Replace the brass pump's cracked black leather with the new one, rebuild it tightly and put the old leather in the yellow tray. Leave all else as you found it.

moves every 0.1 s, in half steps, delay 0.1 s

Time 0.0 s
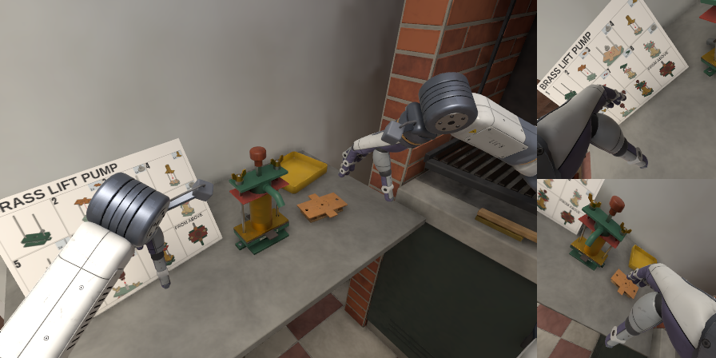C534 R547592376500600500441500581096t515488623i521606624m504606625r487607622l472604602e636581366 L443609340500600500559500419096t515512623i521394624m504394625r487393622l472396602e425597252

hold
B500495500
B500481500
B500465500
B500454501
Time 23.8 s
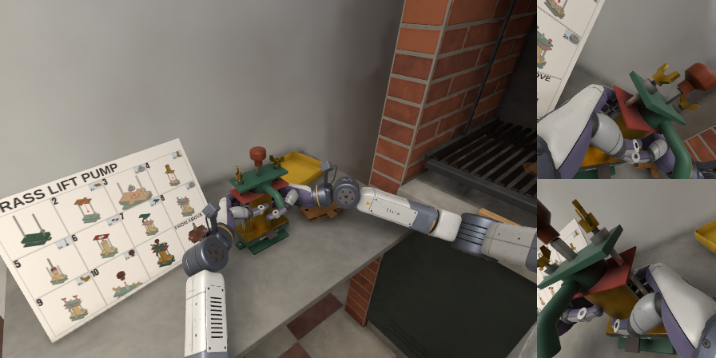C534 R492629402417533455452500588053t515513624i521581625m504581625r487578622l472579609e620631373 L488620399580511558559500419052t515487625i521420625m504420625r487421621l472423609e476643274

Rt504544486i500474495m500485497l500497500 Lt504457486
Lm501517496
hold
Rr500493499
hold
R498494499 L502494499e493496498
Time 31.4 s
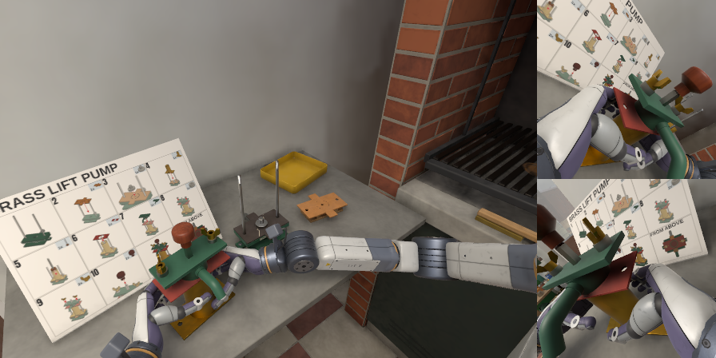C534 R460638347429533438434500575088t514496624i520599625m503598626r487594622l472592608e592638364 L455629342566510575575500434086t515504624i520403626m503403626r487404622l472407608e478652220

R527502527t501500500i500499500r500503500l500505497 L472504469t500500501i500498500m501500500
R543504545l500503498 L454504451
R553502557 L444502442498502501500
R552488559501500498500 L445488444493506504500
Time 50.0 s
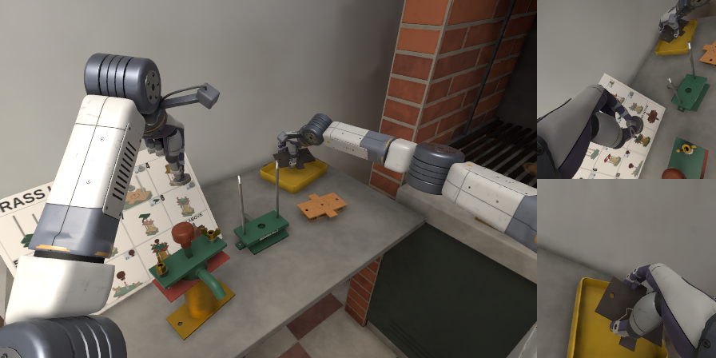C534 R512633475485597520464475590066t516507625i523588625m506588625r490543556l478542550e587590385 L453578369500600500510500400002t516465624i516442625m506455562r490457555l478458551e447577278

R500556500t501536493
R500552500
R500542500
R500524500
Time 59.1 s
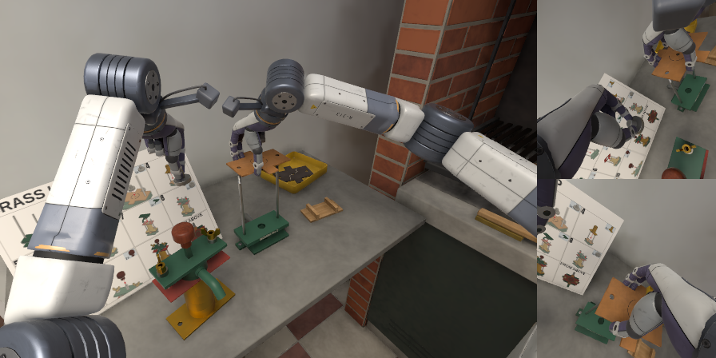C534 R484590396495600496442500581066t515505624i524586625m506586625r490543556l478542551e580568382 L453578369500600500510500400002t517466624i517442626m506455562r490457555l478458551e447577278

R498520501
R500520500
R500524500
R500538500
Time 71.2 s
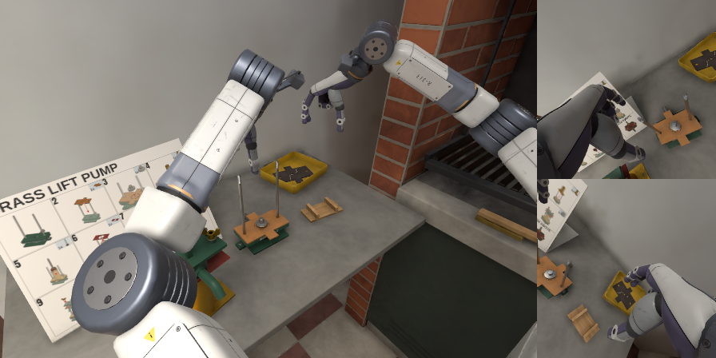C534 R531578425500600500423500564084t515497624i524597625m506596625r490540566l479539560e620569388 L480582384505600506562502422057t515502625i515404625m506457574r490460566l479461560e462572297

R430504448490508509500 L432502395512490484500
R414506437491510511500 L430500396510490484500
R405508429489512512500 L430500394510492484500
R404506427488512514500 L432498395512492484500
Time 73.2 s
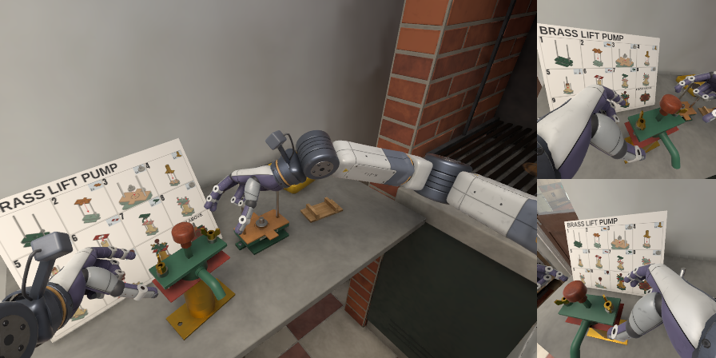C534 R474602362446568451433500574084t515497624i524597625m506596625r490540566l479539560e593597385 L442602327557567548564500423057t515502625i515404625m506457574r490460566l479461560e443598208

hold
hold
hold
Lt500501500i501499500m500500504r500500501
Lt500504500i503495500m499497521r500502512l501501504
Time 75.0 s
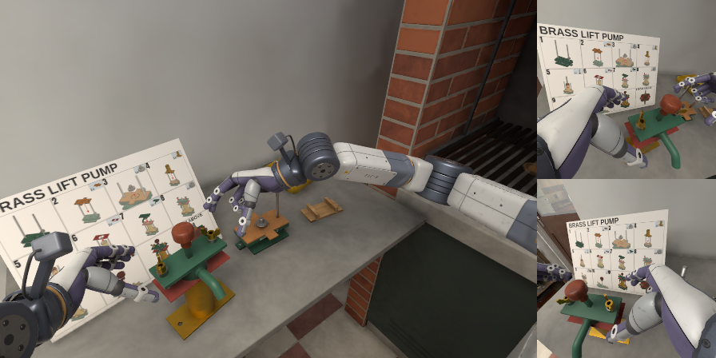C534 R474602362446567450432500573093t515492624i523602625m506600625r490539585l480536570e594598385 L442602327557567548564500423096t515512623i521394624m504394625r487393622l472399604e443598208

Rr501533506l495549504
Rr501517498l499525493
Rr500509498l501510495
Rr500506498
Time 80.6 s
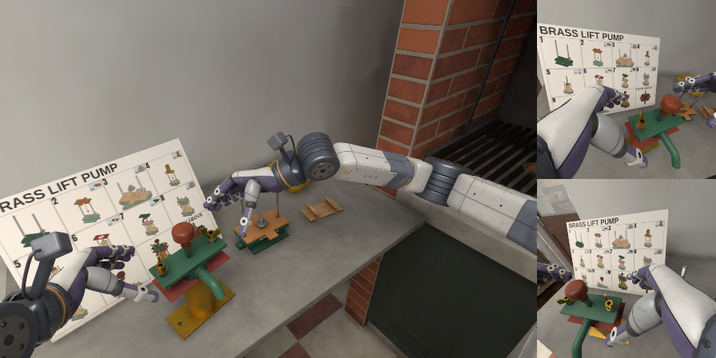C534 R474602362445567450432500573096t515488623i521606624m504606625r487607622l472604602e594599385 L442602327557567548564500423096t515512623i521394624m504394625r487393622l472398604e444607212

hold
L500500500e505520515
hold
hold
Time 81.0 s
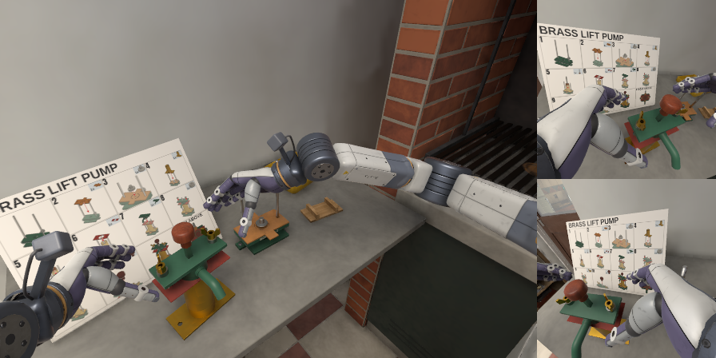C534 R474602362446567450432500573096t515488623i521606624m504606625r487607622l472604602e594599385 L442602328557567548564500423096t515512623i521394624m504394625r487393622l472398604e446615217

hold
hold
R501516504497502503500t500509501i500495501m500494500r500494500l500496502 L497518497509500489500t500490501i500508501m500507500r500506500l500505503
R504536505492502509500i500488501m500488500r500488500l500491505 L496536495519498480500t500485501i500515501m500513500r500512500
R509562508486502517500t500508501i500493501m500489500r500489500 L493554492525496471500t500492501i500509501m500513501l500505502
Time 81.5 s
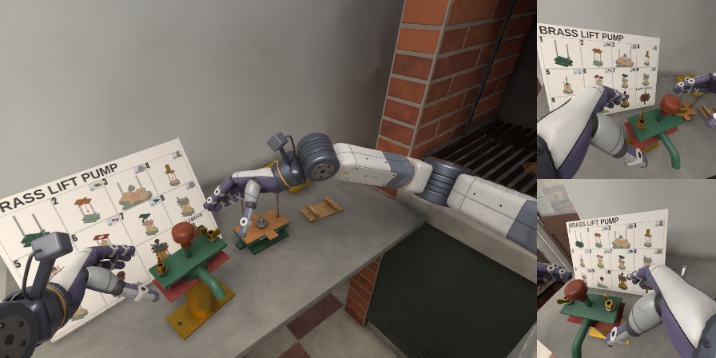C534 R474603362445566449432500574096t515491624i521604625m504605625r487605622l472603603e594600385 L442603327558565549564500423096t515509624i521397625m504395625r487395622l473400605e447616216

R509580508481502520500t500505500i500496500m500495500r500495500 L491556492528494468500t500495500i500505500m500506500r500509499l500504502
R506596506478504524500t500505501i500499500m500501500r500498500 L491560492529494466500i500501500m500499500
R501604502478504524500t500514501i500493501m500498500 L494562495529492466500t500493500i500503500m500499500r500503500
R496608495480504523500t500505500i500499500m500498500 L499572498528490468500t500499500i500499500
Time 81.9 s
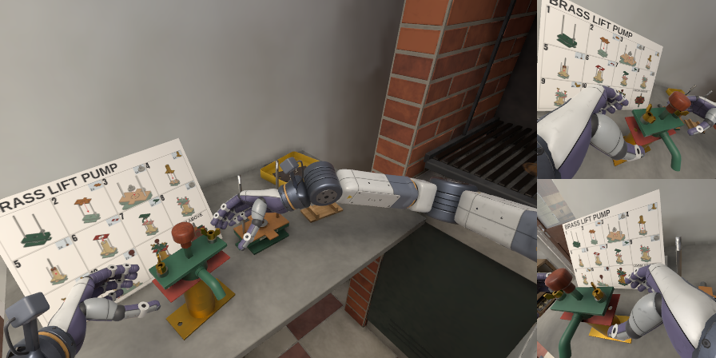C534 R475616363437554444434500575080t515500625i521595626m504595625r487595622l472596607e601613382 L441612326568543560566501425076t515499624i521408625m504406625r487408621l473408608e456628211

R490602488482502522500t500511500i500496501m500496500 L505578503526488469500t500494500i500503500m500503500
R481586479485502519500t500492499i500502499m499500500 L517576514523488474500t500502500i500501500m500503500
R471564467490502514500m500501500 L529564527518490482500
R462538459494502508500 L540540540512492490500i500499500
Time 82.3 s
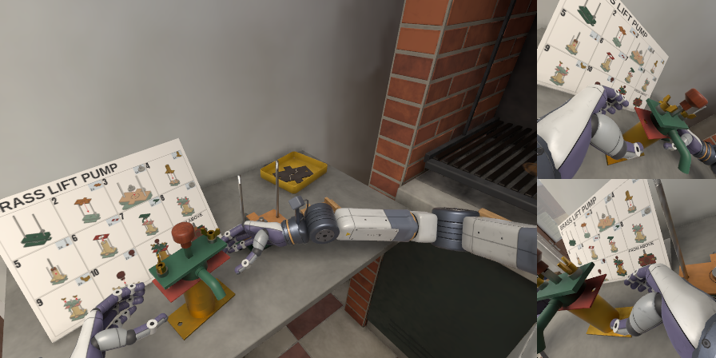C534 R473635361430537439435500576067t515509625i521591626m504592625r487594622l472595607e605628375 L441625327569518570571500430070t515494624i521410625m504408625r487409622l473408608e470644212

R457518455 L546520547
R454506453 L549506552
R457502455 L547500550500500500500
R463498461 L541500544
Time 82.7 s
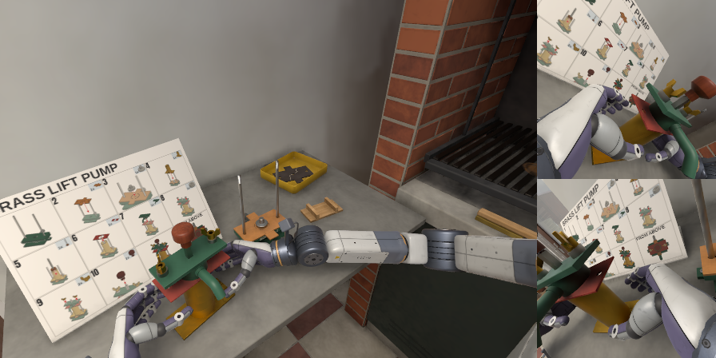C534 R465640353428533439435500576078t515500624i521594625m504593625r487594622l472595607e598636367 L449630336567511573574500433073t515497624i521409626m504409625r487409622l473408608e476650216

R472500469 L533500534
R484500482 L519500519
hold
L500500500
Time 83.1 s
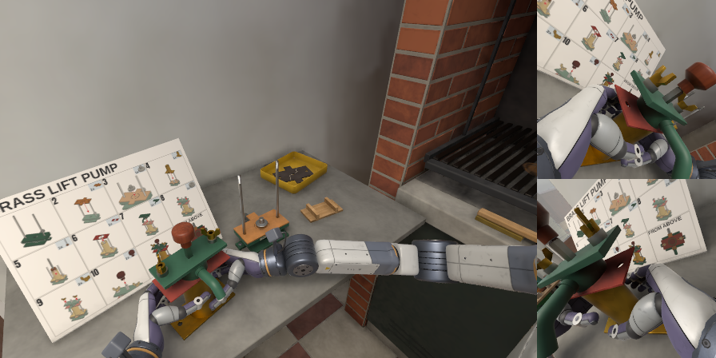C534 R460640347428533439435500576078t515500624i521594625m504593625r487594622l472595607e591639363 L455630342567511573574500433073t515497624i521409626m504409625r487409622l473408608e476651220

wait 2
Rt500506500i500494500m500495500r500495500l500496501 Lt500495500i500504500m500505500r500505500l500503501
hold
Ri500495500m500495500r500495500l500496502 Lt500495500i500504500m500505500r500505500l500507501
Rt500505500i500494500m500495500r500495500l500491501 Lt500496500i500505500m500505500r500505500
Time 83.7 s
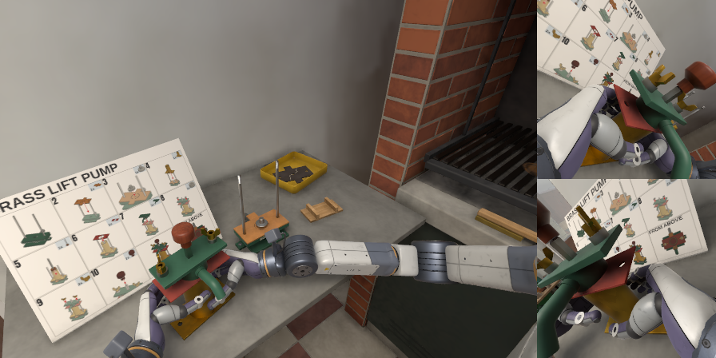C534 R459640347428533439435500576070t515504624i521589625m504590625r488590622l472592608e591639362 L456630343567511574574500433066t515494624i521412625m504412625r487413622l473410609e476651220

Rt500505500m500495500r500495500 Lt500496500m500505500r500505500l500504500
Rt500505500i500495500m500495500r500495500 Lt500496500i500505500m500505500r500505500l500504500
Rt500505500i500495500m500495500r500495500l500495500 Lt500496500i500505500m500505500r500505500l500504500
Rt500505500i500495500m500495500r500495500l500494500 Lt500501500i500500499m500501500r500504500l500504500
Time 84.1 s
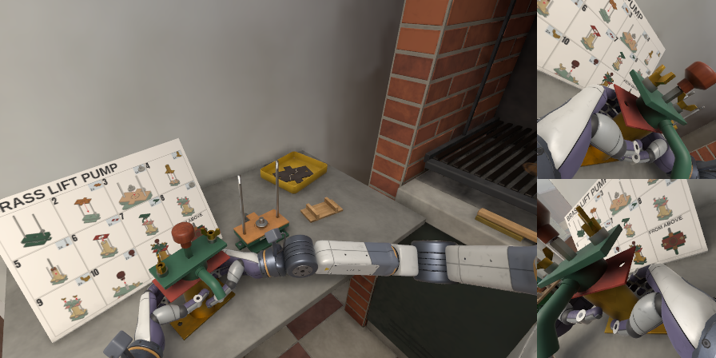C534 R459640347428533439435500576058t515510624i521583625m504584626r488584622l472583609e591639362 L456630343567511574574500433057t515489624i521417626m504418626r487419622l473417609e476651220

Rt500499500i501500500m500495500r500495500l500494500 Lt501484498i500507499m500504499r500502500
Rt500508500i500496500m500498500r500495500l500499500 Lt502467493i500516498m500508498r500504499
Rt501526496i499487498m500494498 Lt504455487i499522497m500512497r501506499
Rt503541489i499479496m500490497 Lt504457487m500512497
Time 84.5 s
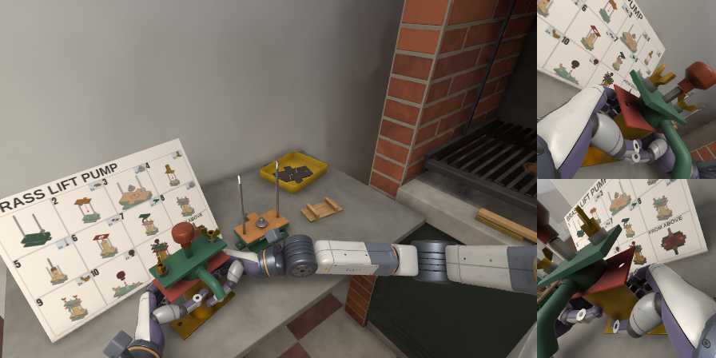C534 R459640347428533439435500576056t515510624i521582625m504581626r488578622l472577609e591639362 L456630343567511573574500433053t515487624i521419625m504419625r487420622l473421609e476651220

Rt504544487i499477496m500488497r500494499 Lt504456486i499525495m500516497l500503500
Rt504544486i500474495m500485497l500498500
Rr500493499
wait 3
R498498501 L501500502
R498490501 L501492502
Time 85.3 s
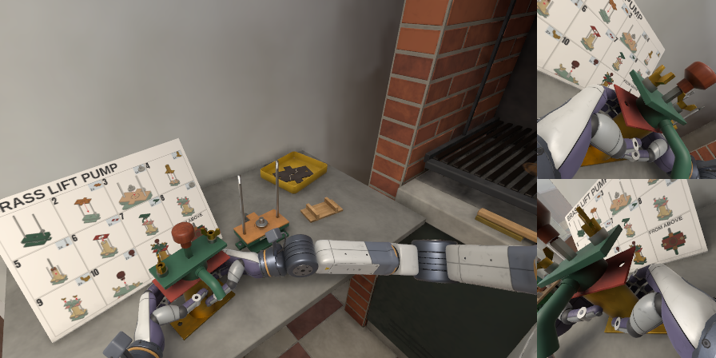C534 R460640347428533439435500576052t515514624i521580625m504581626r487576621l472576609e591639363 L456630343567511573574501433052t515486624i521419625m504419626r488420622l473424609e476651220

R500482500 L501482502
R500474500 L501474502
R499468498499500502500 L502470501
R501470496t507544486m501485496r501494499 L504472499
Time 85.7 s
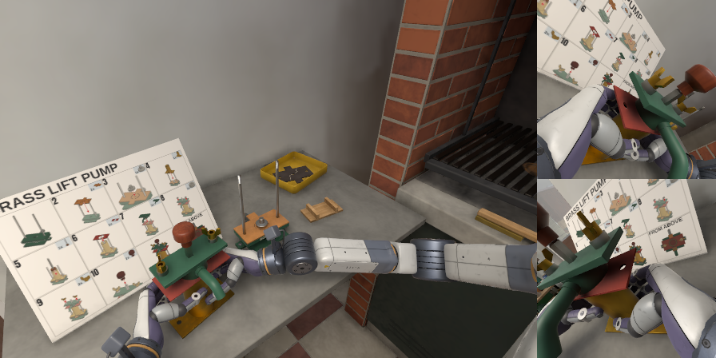C534 R459638347428534439435501576051t512514624i521580625m503581626r487576622l472576609e591639363 L455629343567511573574500432052t511486624i520420625m503419626r488419622l473424609e475651220

L503478497t509456485m501516496r500507499
R503484497
Rt509543486
Lt510455485
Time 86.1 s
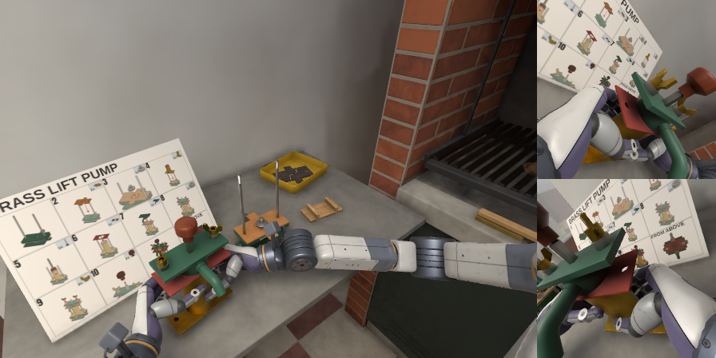C534 R459636347428533439435501576051t512514624i521580625m504581626r487576622l472576609e591638364 L456626343567511573574500433052t511487624i520420625m503419626r487420621l473424609e474650220

R503480497 L503484497
R503462497t510544486 L503464497
R503436497 L501438498
R503412497 L504416499
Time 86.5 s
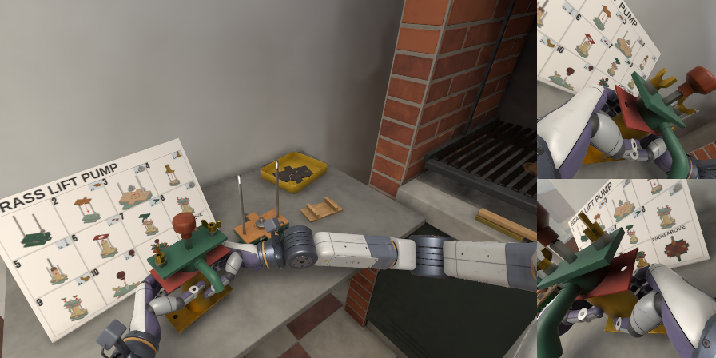C534 R459632347428533439435501576051t513514624i521580625m504581626r487576622l472576609e590637364 L455623343567511573574500433052t512486624i520420625m503419626r487420621l473424609e473649220

R503398497 L504400499t510455485r500506499
R504392499 L504394499
R504390499 L503392497
R503392497 L503394497
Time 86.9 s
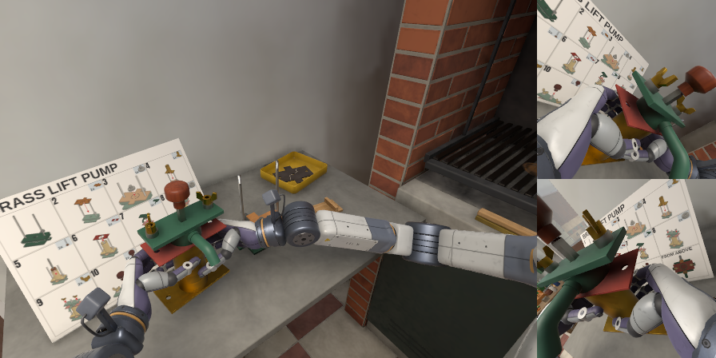C534 R459615347428533438435501576051t514514624i521580625m504580625r487575621l472576609e587631368 L455605343567511573574500432052t513486624i520420625m503420626r487420621l473424609e466644223

R503390497 L503394497
R503392497 L503394497
R504392499 L504394499
R504390499 L504392499
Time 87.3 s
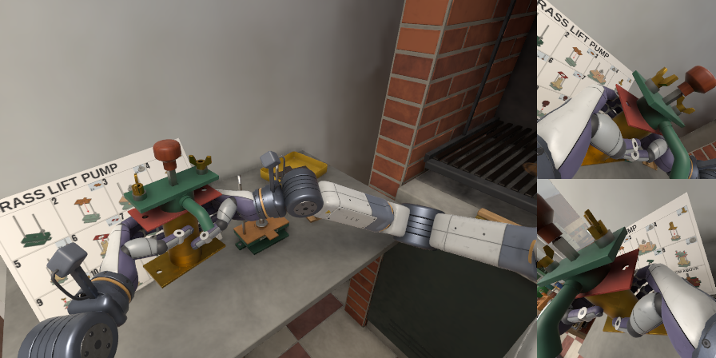C534 R459596347428533438435501576051t514514624i521580625m504580625r487575621l472576609e582621373 L455586343567511573574500432052t514486624i520420625m503420626r487420621l473424609e457636228

R507394504501502502500 L507396504
R515398514e483450514 L514400512
R526414532500504500500t509544485i499474494e499456517 L525416532501502498500
R539436553502506499500e522466523 L537438553501506498500
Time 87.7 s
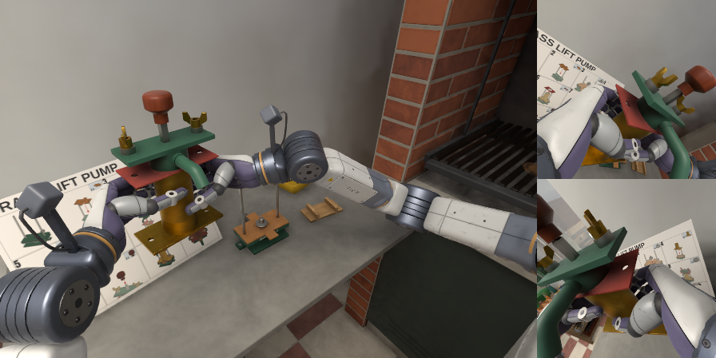C534 R460579348428533439435501576051t514514624i521580626m504580625r487575621l472576609e578611376 L456570344567511573574500432052t514486624i520420625m503420626r487420621l473424609e449627236

R548462569502508499500e541478525 L546464569501508498500
R553482578502510501500e553492523 L551482578502508499500
R556490579501510502500 L552492580502506499500
R555494577500508500500 L554496580502508499500
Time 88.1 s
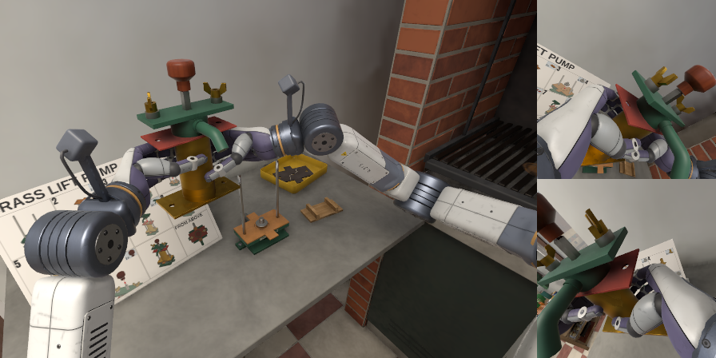C534 R468571362425534443439500579051t515514624i520580625m504580625r487575621l472576609e583606380 L464562358571510569570500428052t514486624i520420625m503420626r487420621l473424609e448622251

R555494577500508500500 L553496578501508498500
R553494578502510499500 L553496578501508498500
R555496577502510499500 L553496578501506498500
R555494577502510499500 L553496578503506497500
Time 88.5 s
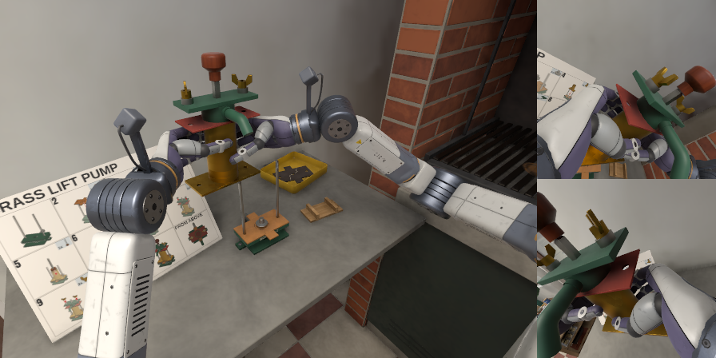C534 R477572377423535447444500583050t515514624i520580625m504579625r487574621l472576609e595606383 L473562374575509565566499425052t514486624i520420625m503419626r487420621l473424609e452621266

R555494577502508499500 L553496578503506497500
R553494578502508499500 L553496578504508499500t510455485r499505500
R550494573500508500500 L550496575502508499500
R545500566500508500500 L545500566501506498500
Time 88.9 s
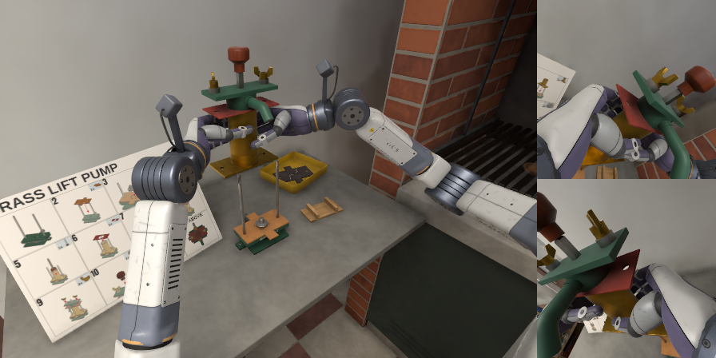C534 R487572393420536451448500585050t515514624i520580625m504579625r487574621l472576609e604605385 L482563389578508562562500421052t514486624i520420625m503420626r486420621l473424609e458619280

R536506548500508500500 L536508548501504498500
R523518526 L523518526
R511518507 L512520507
R503510497
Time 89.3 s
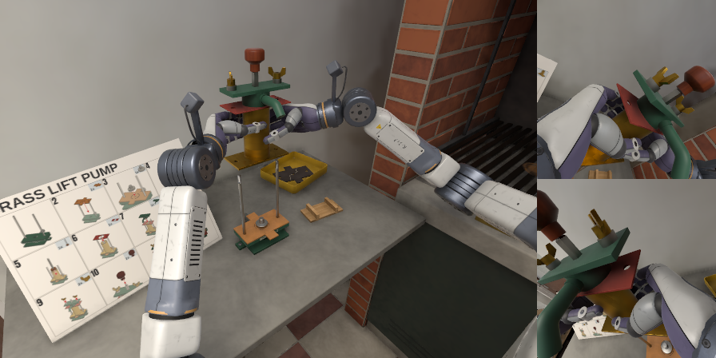C534 R493575402419536454451500587050t515514624i520580625m504579625r487574621l472576609e610605386 L488566399580508559559500420051t515486624i520420625m503420626r486420621l473424609e463618287

hold
hold
R503492495
R501494496502500499500 L502494493501500498500
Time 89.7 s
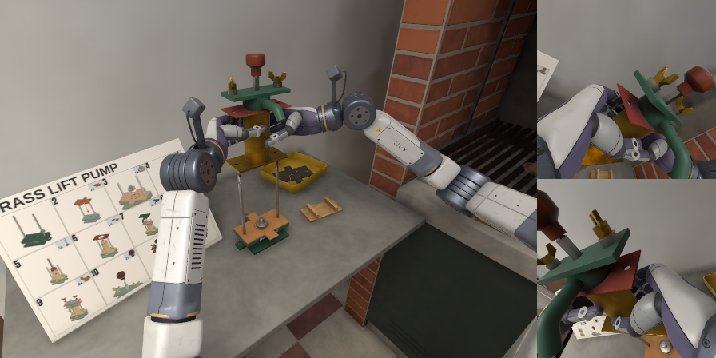C534 R493577402419536454451500587050t515514624i520580625m504579625r487574621l472576609e611606385 L488568399580508559560500420051t515486624i520420625m503420626r486420621l473424609e463619287

R502502493505500496500 L503506491505500496500t508456485m502516495r500506500
R502512493509500495500 L503516489510500493500
R504516493507500496500 L505520488
R502512493 L503514491
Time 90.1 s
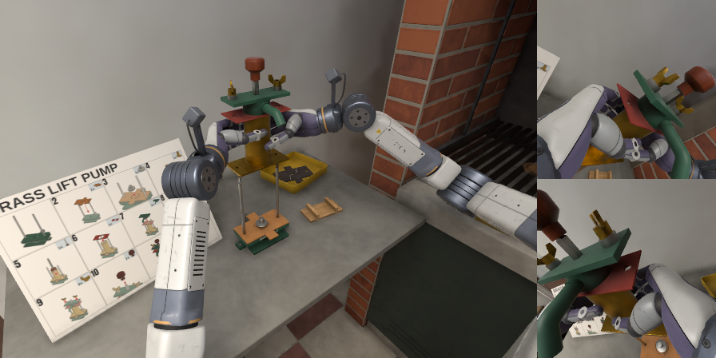C534 R493579402420540455451498587050t515514624i520580625m504579625r487573621l472576609e612606385 L488570399580504560560502420051t515486624i520420625m504420625r486420622l473424609e464622286

R502510493502500499500 L504510493
R500510494 L504510493501498498500
R500510494 L504510493
R500508494 L504508493
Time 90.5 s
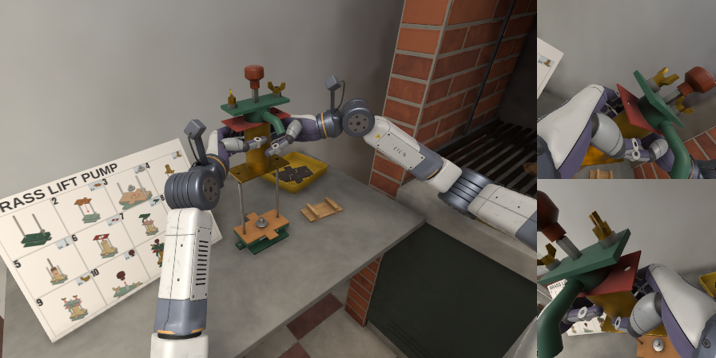C534 R493583402420541456450498587050t515514624i520580625m504579625r487573621l472576609e613608385 L488574398580503560560502420051t514486624i520420625m504420625r486420622l473424609e465625284

R503504495 L504502493
hold
hold
hold
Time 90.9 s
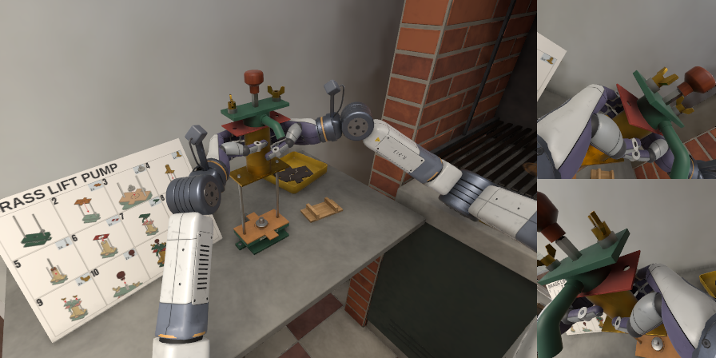C534 R493584402420541456450497587050t515514624i520580625m504579625r487573621l472576609e613609384 L488576398580503560560502420051t514486624i520420625m504420625r486420622l473424609e466626284

R500512494 L504512493
R500534494 L504534493
R500564494 L505564494
R501578496m500488497e514548479 L503578495
R501588496e514552477 L505588494
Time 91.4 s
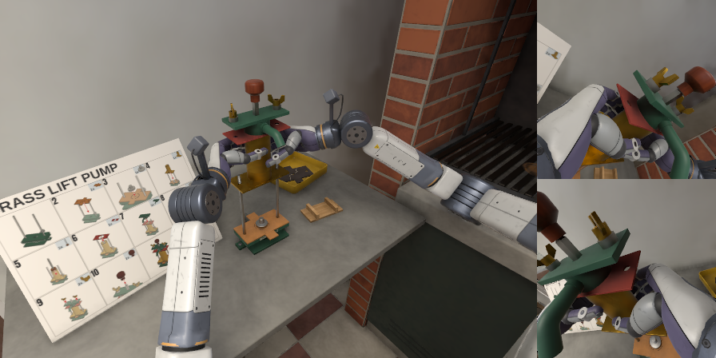C534 R493589402420541456450497587050t515514624i520580625m504579625r487573621l472576609e615612383 L488580398580503560560502420051t514486624i520420625m504420625r486420622l473424609e467630281

R500586494e514548477 L504586493
R500570494e513534481 L505568494
R500548494e509524487 L505548494
R502522493e504512493 L505522494
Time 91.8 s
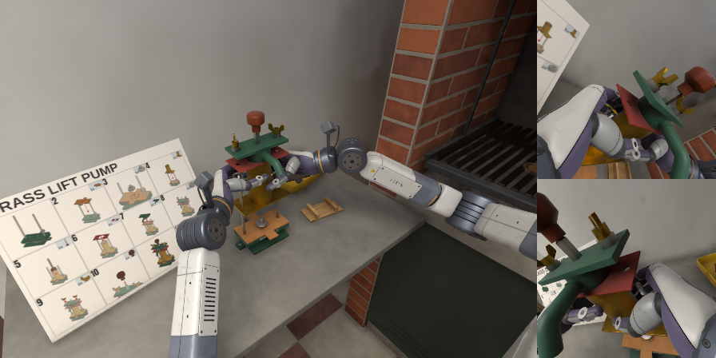C534 R493608402420541456450498587049t514515624i520580625m503578625r487573621l472576609e618621379 L488599398580503560560502420051t514486624i520420625m504420625r486420622l473424609e470637276

R502506493e501506498
hold
R500492494 Lt508456485m500515496r501507499
hold
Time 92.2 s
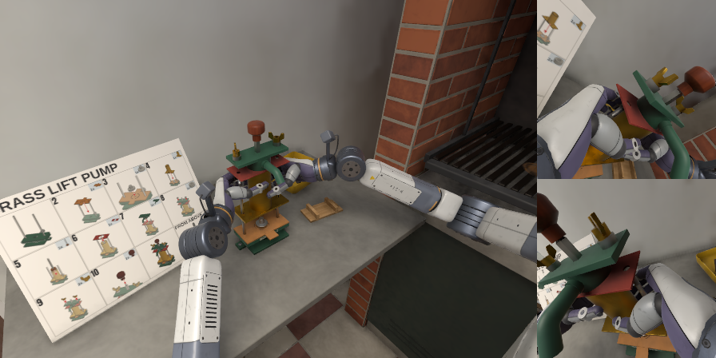C534 R493612402420541456451497587049t514515624i520580625m503578625r487573621l472576609e618622378 L488603398580502560560502420051t514486624i520420625m504420625r486420622l473424609e471639275

R498496494499500502500 L505494494
R498502494 L503500495500500500500
R499512496497500503500 L503508495498500501500
R501518496 L505516496
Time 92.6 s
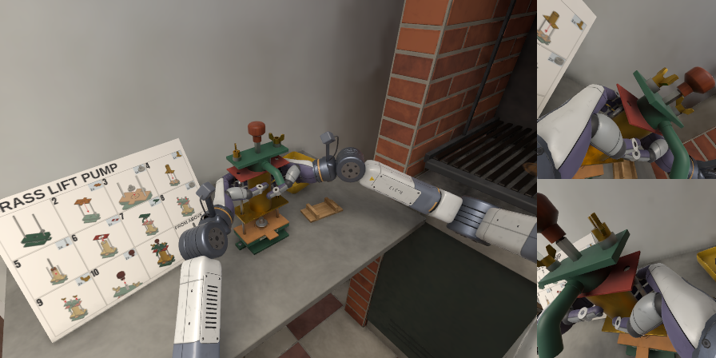C534 R493613402420541456450497587049t514515624i520580625m503578625r487573621l472576609e618623378 L488604398580503560560502420051t514486624i520420625m503419625r486420622l473424609e471639275

R500524494 L505522494
R500526494501500502500 L506524494
R500524494501498502500 L506522494502498499500
R500516494 L506516494
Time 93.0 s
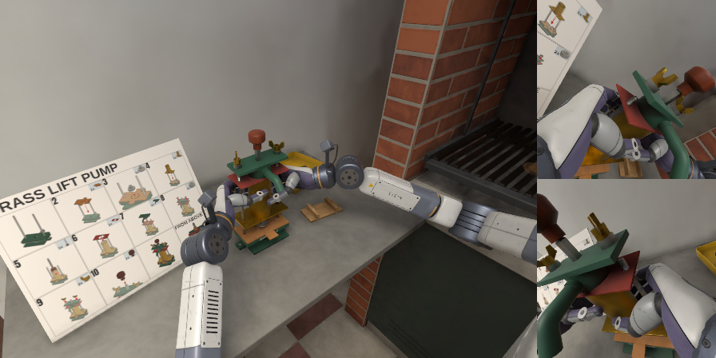C534 R493617402420540455450498587049t515515624i520580625m503578625r487573621l472576609e619625377 L488609398580504560560501420051t514486624i520420625m503419625r486420622l473424609e471640273

R501508496 L505508496
R500504494 L505502494
R500502494 L505500494
hold
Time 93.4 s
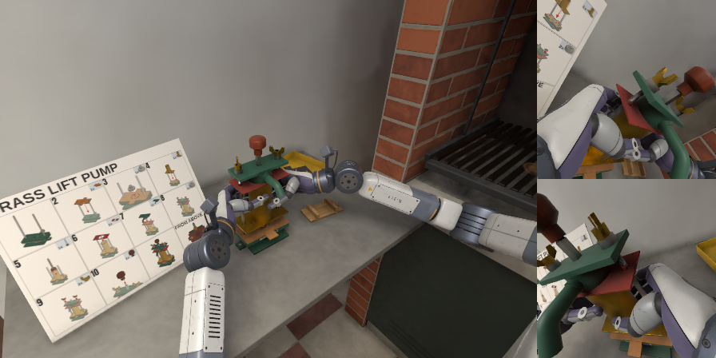C534 R493621402420540455450498586049t515515624i520580625m503578625r487573621l472576609e620626376 L488612398579504561561502421051t514486624i520420625m503419625r486420622l473424609e473642272

hold
hold
R500498494 L505496494
R501502496 L505500496
R501506496 L505504496
